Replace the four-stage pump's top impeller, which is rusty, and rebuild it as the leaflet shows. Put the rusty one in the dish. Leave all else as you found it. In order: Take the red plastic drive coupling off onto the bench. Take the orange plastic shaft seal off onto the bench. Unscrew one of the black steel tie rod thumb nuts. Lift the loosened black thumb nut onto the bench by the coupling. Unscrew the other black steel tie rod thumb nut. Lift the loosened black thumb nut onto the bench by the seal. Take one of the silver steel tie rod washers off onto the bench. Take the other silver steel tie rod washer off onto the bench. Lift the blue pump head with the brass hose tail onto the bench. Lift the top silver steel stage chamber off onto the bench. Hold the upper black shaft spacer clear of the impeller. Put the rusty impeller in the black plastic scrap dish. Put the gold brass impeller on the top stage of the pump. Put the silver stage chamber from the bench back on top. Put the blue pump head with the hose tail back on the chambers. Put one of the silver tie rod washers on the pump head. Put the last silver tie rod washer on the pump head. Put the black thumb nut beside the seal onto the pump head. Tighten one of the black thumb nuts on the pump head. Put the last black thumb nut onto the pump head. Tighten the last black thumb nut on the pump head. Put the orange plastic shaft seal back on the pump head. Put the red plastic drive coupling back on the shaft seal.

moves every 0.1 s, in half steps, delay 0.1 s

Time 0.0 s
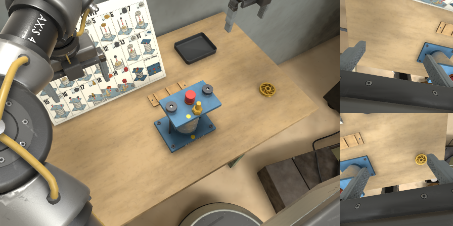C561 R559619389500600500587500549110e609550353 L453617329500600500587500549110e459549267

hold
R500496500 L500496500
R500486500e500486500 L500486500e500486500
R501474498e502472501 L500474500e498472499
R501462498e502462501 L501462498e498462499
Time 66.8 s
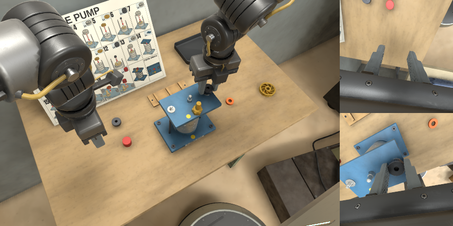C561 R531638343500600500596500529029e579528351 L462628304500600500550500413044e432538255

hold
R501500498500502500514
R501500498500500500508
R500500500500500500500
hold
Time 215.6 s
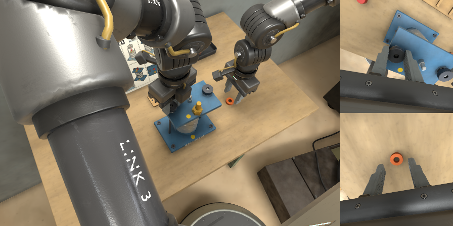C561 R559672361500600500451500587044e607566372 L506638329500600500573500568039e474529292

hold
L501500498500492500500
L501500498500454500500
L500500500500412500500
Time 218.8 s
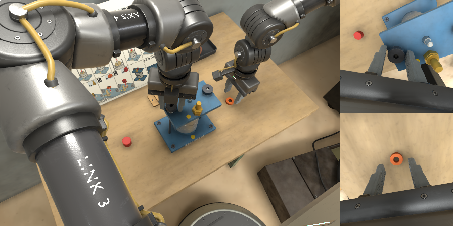C561 R559672361500600500451500587044e607566372 L506638329500600500599500487037e463547293

L500500500500500500482
hold
hold
hold
hold
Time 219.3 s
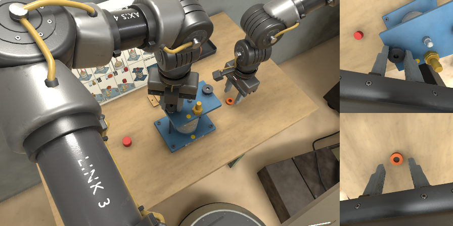C561 R559672361500600500451500587044e607566372 L506638329500600500599500487029e463547293

hold
L501500498500526500500
L501500498500570500500
L501500498500600500500e506482499
L498500499500610500500
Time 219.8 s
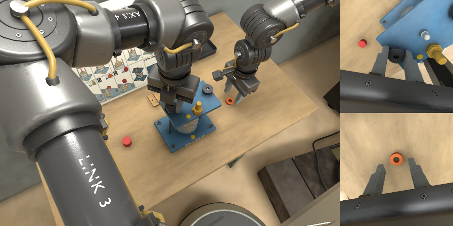C561 R559672361500600500451500587044e607566372 L506638329500600500589500455029e463547293

L498500499500612500500
L498500499500612500500e507478497
L498500499500612500500
L498500499500612500500e513476499
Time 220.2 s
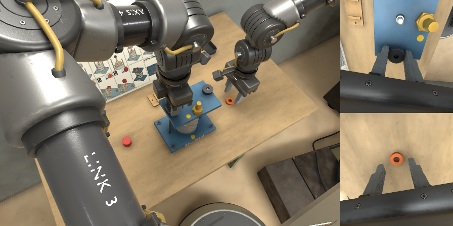C561 R559672361500600500451500587044e607566372 L506639329500600500528500404029e465542293

L497500501500612500500
L497500501500614500500
L499500502499612502500e516478501
L499500502499612502500
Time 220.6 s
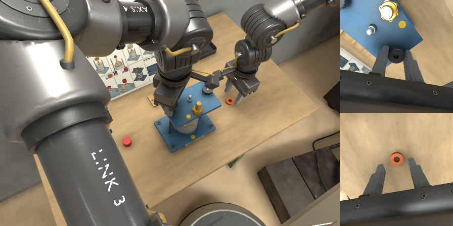C561 R560672361500600500451500587044e607566372 L506639329500600500447500415029e467538292

L499500502500612500500
L499500502500612500500e517476500
L499500502500612500500
L501500503500612500500
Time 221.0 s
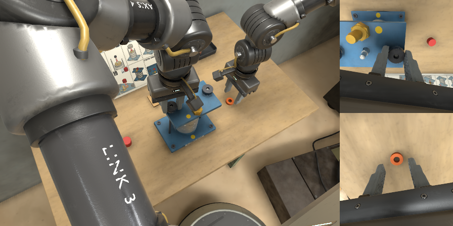C561 R559672361500600500451500587044e607566372 L506639329500600500402500481029e470533292

L501500503500612500500
L501500503500614500500e507494500
L501500503500612500500
L501500503500612500500e502500501
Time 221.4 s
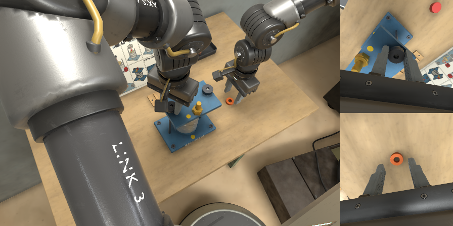C561 R559672361500600500451500587044e607566372 L506639329500600500420500560029e472531292

L501500503500612500500
L502500501500612500500e502500501
L502500501500612500500e497506501
L502500501500612500500
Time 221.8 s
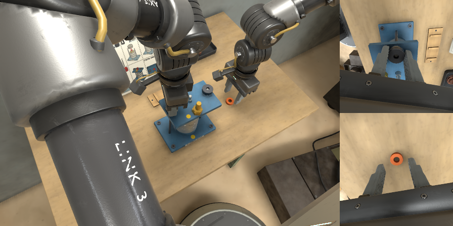C561 R559672361500600500451500587044e607566372 L506639329500600500490500600029e473530292

L502500501500612500500e500500500
L502500501500612500500
L503500499500588500500
L503500499500544500500
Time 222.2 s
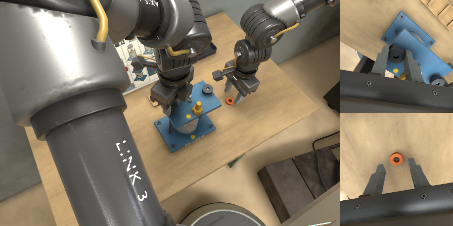C561 R559672361500600500451500587044e607566372 L506639329500600500565500576029e473530292

L503500499500512500500
hold
hold
L501500498500500500515
L501500498500500500508
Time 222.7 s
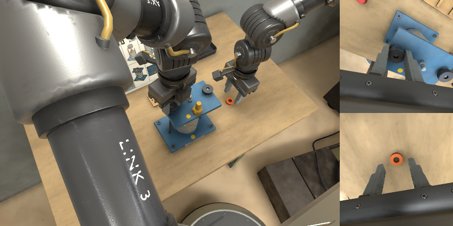C561 R559672361500600500451500587044e607566372 L506639329500600500573500568029e474529292

hold
hold
L500500500
hold
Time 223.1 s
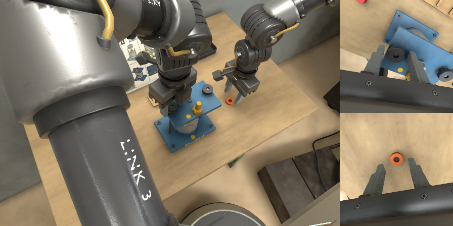C561 R559672361500600500451500587044e607566372 L506639329500600500574500568044e474529292

hold
hold
L500498500500474500500
L500500500500430500500
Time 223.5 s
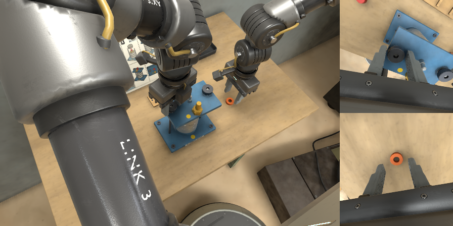C561 R559672361500600500451500587044e607566372 L506639329500600500572500569037e474529292

L500500500500400500500
L498500499500390500500
L500500500500388500500
L500500500500390500500
